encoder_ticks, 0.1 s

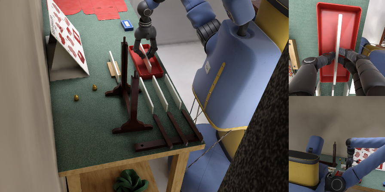R joints 151 47 -119 143 -69 42 0, 436 -220 58, -6 1 -100, -100 -4 6, 2, tips 0 -14 176, 15 11 178, -15 10 178. Torso joints 321. Base. Camera 830 1099 1010, -22 -71 -67, -97 24 6
3760,2584,698,3670,1260,2522,2051,2,0,-14,176,15,11,178,-15,10,178,321,0,0,2048

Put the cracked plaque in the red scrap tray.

3755,2584,697,3672,1262,2516,2049,0,0,11,163,15,-9,168,-15,-13,166,321,0,0,2048
